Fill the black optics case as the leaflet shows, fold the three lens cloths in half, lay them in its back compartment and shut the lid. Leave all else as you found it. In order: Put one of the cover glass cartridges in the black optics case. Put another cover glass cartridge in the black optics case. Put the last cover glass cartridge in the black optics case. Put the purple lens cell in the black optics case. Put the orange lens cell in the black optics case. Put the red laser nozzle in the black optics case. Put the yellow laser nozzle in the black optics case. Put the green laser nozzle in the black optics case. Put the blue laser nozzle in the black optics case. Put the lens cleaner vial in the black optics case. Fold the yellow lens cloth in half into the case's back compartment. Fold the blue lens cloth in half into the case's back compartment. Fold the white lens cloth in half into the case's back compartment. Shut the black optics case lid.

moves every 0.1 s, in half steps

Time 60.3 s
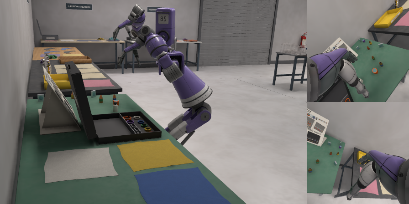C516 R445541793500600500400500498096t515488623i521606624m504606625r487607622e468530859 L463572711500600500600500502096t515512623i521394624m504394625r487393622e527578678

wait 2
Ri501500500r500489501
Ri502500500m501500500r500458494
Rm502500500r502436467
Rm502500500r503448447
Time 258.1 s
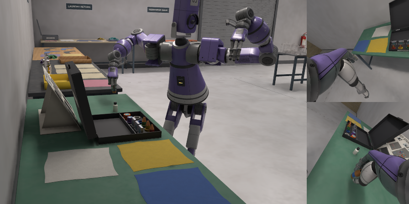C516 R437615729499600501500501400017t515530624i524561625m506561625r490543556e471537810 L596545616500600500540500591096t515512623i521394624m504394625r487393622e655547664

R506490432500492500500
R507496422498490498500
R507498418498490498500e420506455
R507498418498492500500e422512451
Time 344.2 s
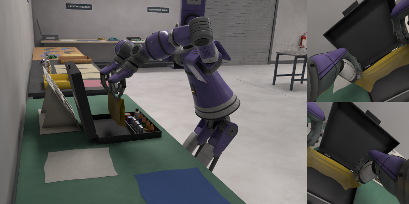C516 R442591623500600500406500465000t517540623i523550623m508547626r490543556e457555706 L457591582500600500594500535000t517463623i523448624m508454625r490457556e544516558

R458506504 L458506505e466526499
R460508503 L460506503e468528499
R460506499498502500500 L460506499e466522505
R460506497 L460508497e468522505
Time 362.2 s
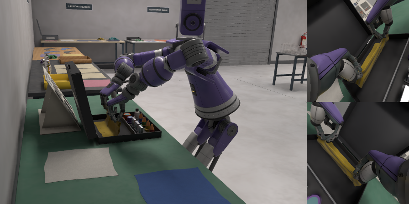C516 R441619629496600498423496436000t518540623i523550623m508547626r490543556e459570722 L455619587496600501598505482000t517462623i523448624m508454625r490457556e539535551

R472472489 L470472489500504504500e488484510
R470474489498498502500 L470474489500504504500e490480510
R470474489498498502500 L468474487500504504500
R468476489496498504500 L465476485500504504500
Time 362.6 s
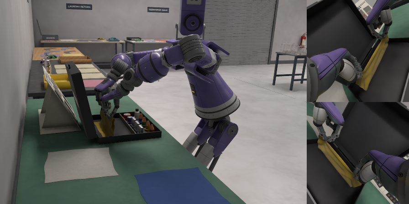C516 R434613627495600496425493434000t518540623i523550623m508547626r490543556e458567721 L448613585493600502598507479000t517462623i523448624m508454625r490457556e536532553

R468478489496498504500 L466478487500504504500
R470478489 L468478487502502504500
R472478491498498502500 L472480489502502504500
R476482491498498502500 L476484489500502502500
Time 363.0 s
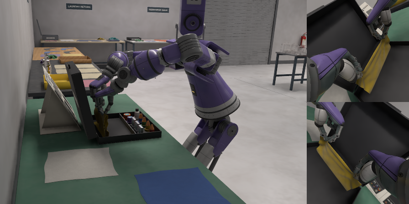C516 R428609624493600494426491433000t518541623i523550623m508547626r490543556e458565719 L442609582491600503597510477000t517462623i523448624m508454625r490457556e534531555

R482488493498498502500 L482488493500502502500
R488492496 L488492494500502502500
R494494498e500492502 L494496496
Re500492500
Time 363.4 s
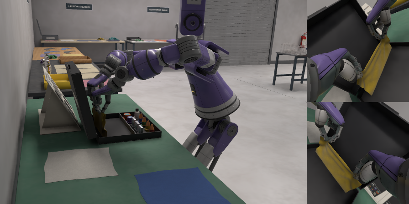C516 R426607623492599493427490433000t518541623i523550623m508547626r490543556e458564718 L439607581490599503597511476000t517462623i523448624m508454625r490457556e533532555

R500500500
hold
hold
hold
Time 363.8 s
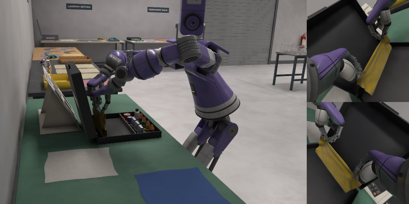C516 R426607623492599493426490433000t518541623i523550623m508547626r490543556e458563718 L439607581490599503597511476000t517462623i523448624m508454625r490457556e533532555

hold
hold
hold
hold
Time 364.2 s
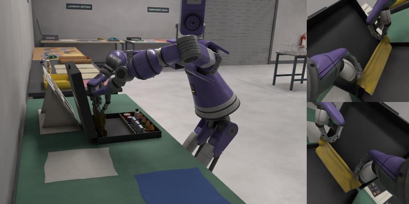C516 R426607623492599493426490433000t518541623i523550623m508547626r490543556e458563718 L439607581490599503597511476000t517462623i523448624m508454625r490457556e533532555

hold
hold
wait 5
R500504500 L502502502
R502508502 L504506502
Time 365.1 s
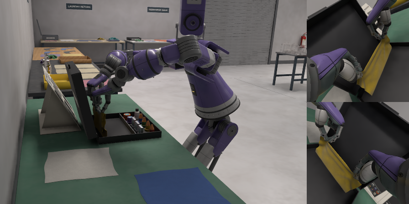C516 R426607623492599493426490433000t518541623i523550623m508547626r490543556e458564718 L440607581490599503597511476000t517462623i523448624m508454625r490457556e533532555

R506514502 L506512502
R508516504 L510516504
R512520506 L514520505498500498500
R516522507 L516520507e504506496
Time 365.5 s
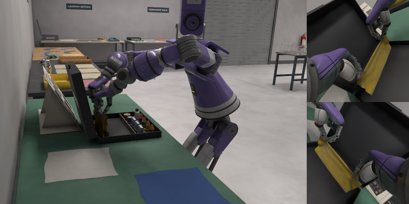C516 R427611624492599493427490433000t518541623i523550623m508547626r490543556e458566719 L442611582490599502597510476000t517462623i523448624m508454625r490457556e533532555

R518522507502500498500 L518520507500500498500e506516492
R518520505 L520520507500500498500e510518490
R518520505502500498500 L518520507500500498500
R520520507 L518522507500500496500
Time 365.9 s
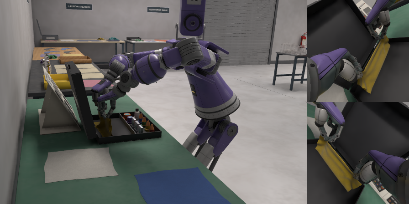C516 R432615625494600494426491433000t518541623i523550623m508547626r490543556e459568720 L446615584492600502597509476000t517462623i523448624m508454625r490457556e535535553

R518518507502500498500 L518518507
R518520507 L520520507
R518520507502500498500e502502506 L520520505500500498500
R520520507 L520520507498502496500
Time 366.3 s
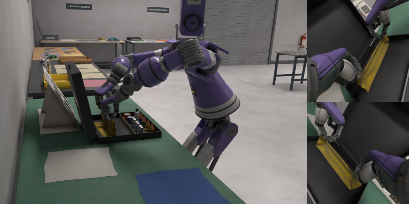C516 R436619627495600495426493433000t518541623i523550623m508547626r490543556e459570722 L450619585493600502597507476000t517462623i523448624m508454625r490457556e536536552

R520520507502500498500 L518520507
R518522507 L520522507500500496500
R518520507502500496500 L520520507
R518520507504500496500 L518518507500500496500
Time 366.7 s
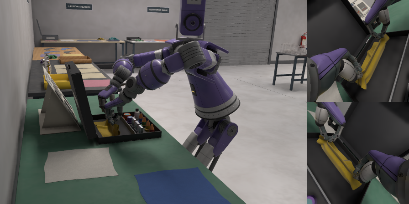C516 R440624628496600497426495433000t518541623i523550623m508547626r490543556e460572723 L454623587496600501597505476000t517462623i523448624m508454625r490457556e537538551

R518520507 L518520507498500496500
R520520507504500498500 L518522507498500496500
R520522507504500496500 L518520507500500496500
R518522505 L518520505500500496500e500504500
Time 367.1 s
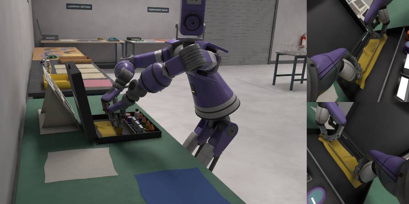C516 R444628630499600499426499433000t518541623i523550623m508547626r490543556e460574723 L458628588499600500597502476000t517462623i523448624m508454625r490457556e537541551

R516522505502500498500 L518522505e498504498
R516522507 L516522507e502512496
R514518505e504508504 L514520505e506518494
R512518504e504504504 L512518504e506518496
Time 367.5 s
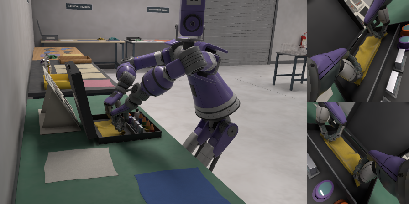C516 R448633632500600500426500433000t518541622i523550623m508546626r490543556e461577724 L462633590500600500597500476000t517462623i523448624m508454625r490457556e538543550

R506510502 L506510502e506510496
R506514502 L506512502
hold
R502500500
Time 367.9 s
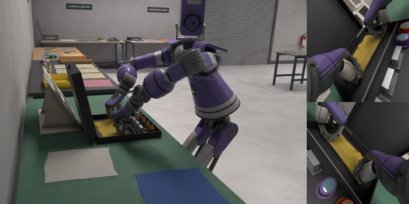C516 R449635632500600500426500433000t517542622i523551624m507543624r490543556e461577724 L463634590500600500597500476000t517462623i523448624m507454625r490457556e539545549

L500500500
hold
hold
Rt499506498i499498499m499499498 L502500500t499492497i500501499m498505497r500500501
R502500502t498499500i500504500m500506500r500498504 L504502502t498498500i501496501m499497499r500501504
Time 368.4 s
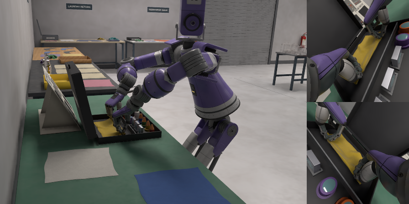C516 R449635632500600500426500433000t517542622i523552624m506544624r490543556e461577724 L463634590500600500597500476000t517462623i523448624m507454625r490457556e539545549

R504500502t498491501i501510501m500517502r500497507 L504502502500500498500t498505501i501490501m500486501r500503507
R504500502t498488502i501511501m501518502r500499506 Lt498508502i501489502m500483501r500501506
R504500500m500515501r500499506 L502500502t498509501m499484500r500501506
Rm500507500r500500504 L504500502m499493500r500500504
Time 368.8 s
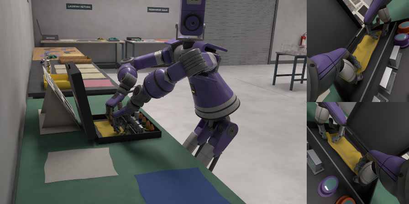C516 R450635632500600500426500433017t515531624i524563625m507562625r490541564e461578724 L464635591501600500597500476018t515469624i524437626m506436625r490459564e539545549

R502500500r500499503 Lt500502500i500499500
Lm500501500
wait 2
R504494502 L504494500
R508484504 L506484502
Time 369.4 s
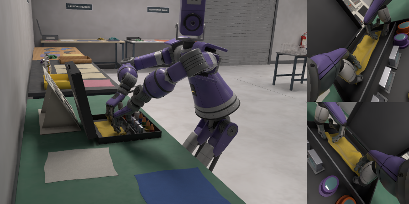C516 R450634632500600500426500433019t515530624i524563625m507564625r490540566e461577724 L464634591500600500597500476019t515471624i524436625m506436625r490459566e539545549

R508472504500502498500 L508472502498496500500
R508464502500506498500 L508464504498492500500
R506460502500508500500 L506458504500488500500
R504460500500508500500 L506460502502488500500
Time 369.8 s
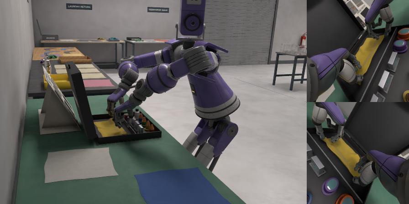C516 R452627633500600500424500435019t515530624i524563625m507564625r490540566e461575725 L466627591500600499598500481019t515471624i524436625m506436625r490459566e542542548

R502466500500506500500e494478496 L504468502500490500500
R500476500500504500500 L502478500500494500500
R500488500 L500488500
L500496500500498500500
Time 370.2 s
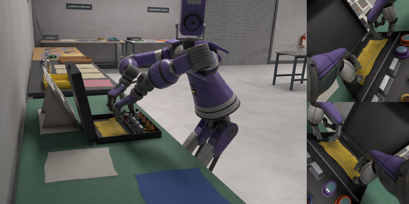C516 R452622633500600500421500438019t515530624i524563625m507564625r490540566e460572724 L466622591500600500599500486019t515471624i524436625m506436625r490459566e544539548

hold
hold
hold
B500502500
B500504500
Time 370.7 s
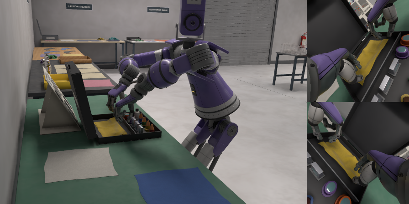C516 R452622633500600500422500438019t515530624i524563625m507564625r490540566e460572724 L466622591500600500599500487019t515471624i524436625m506436625r490459566e545539548

B500507500
B500510500
B500513500
B500515500
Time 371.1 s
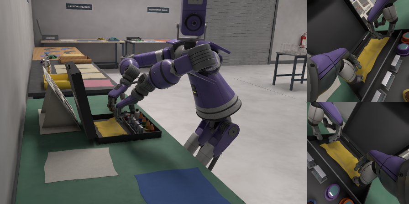C516 R453622629500600500422500438019t515530624i524563625m507564625r490540566e461572720 L468622587500600500599500487019t515471624i524436625m506436625r490459566e546539544

B500518500
B500521500
B500523500
B500525500
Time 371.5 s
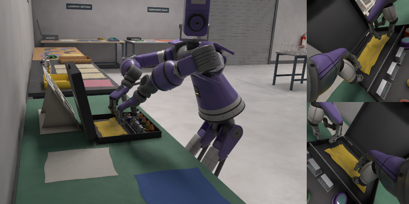C516 R456622621500600500422500438019t515530624i524563625m507564625r490540566e464572712 L471622579500600500599500487019t515471624i524436625m506436625r490459566e549539536

B499527500
B499529500
B500531500
B500533500
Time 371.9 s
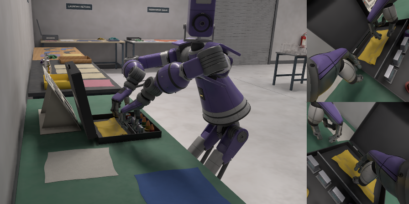C516 R461622610500600500422500438019t515530624i524563625m507564625r490540566e469572700 L475622568500600500599500487019t515471624i524436625m506436625r490459566e553539525

B500535500
B500536500
B500538500
B500538500
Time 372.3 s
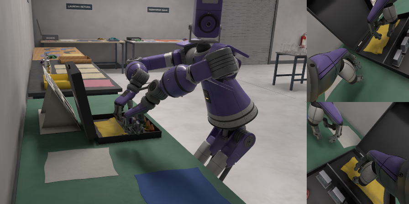C516 R466622595500600500422500438019t515530624i524563625m507564625r490540566e474572686 L481622553500600500599500487019t515471624i524436625m506436625r490459566e559539510

B500540500
B500540500
B499540500
B499541500
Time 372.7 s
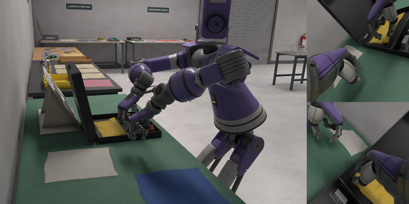C516 R472622579500600500422500438019t515530624i524563625m507564625r490540566e480572670 L487622537500600500599500487019t515471624i524436625m506436625r490459566e565539494

B500540500
B500540500
B500540500
B500540500
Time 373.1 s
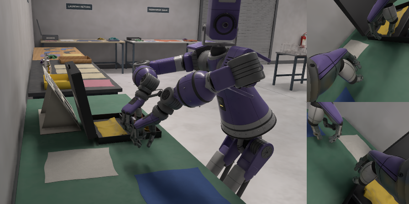C516 R478622563500600500422500438019t515530624i524563625m507564625r490540566e486572654 L493622521500600500599500487019t515471624i524436625m506436625r490459566e571539478

B500538500
B499537500
B499536500
B500535500
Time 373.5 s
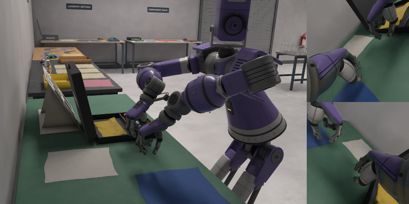C516 R484622548500600500421500438019t515530624i524563625m507564625r490540566e492572638 L498622506500600500599500487019t515471624i524436625m506436625r490459566e577539463

B500532500
B500531500
B500530500
B500528500
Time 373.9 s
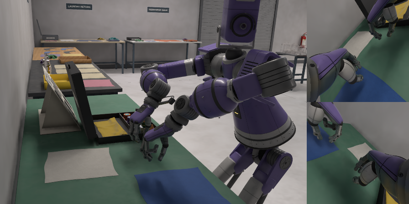C516 R489622535500600500421500438019t515530624i524563625m507564625r490540566e497572626 L503622493500600500599500487019t515471624i524436625m506436625r490459566e581539450

B500525500
B500523500
B500520500
B500518500
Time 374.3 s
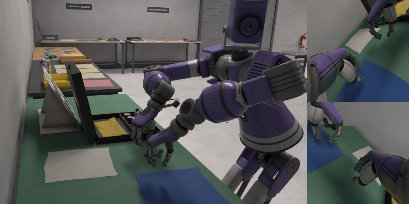C516 R492622525500600500422500438019t515530624i524563625m507564625r490540566e500572616 L507622484500600500599500487019t515471624i524436625m506436625r490459566e585539441

B500515500
B500513500
B500510500
B500507500
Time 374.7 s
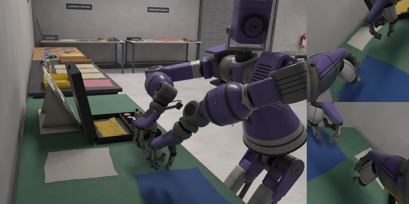C516 R494622520500600500422500438019t515530624i524563625m507564625r490540566e502572611 L509622478500600500599500487019t515471624i524436625m506436625r490459566e587539435

hold
hold
hold
R504502496500502500500t500495500i500505500m500505500 L504500496500498500500t500504500i500495500m500495500
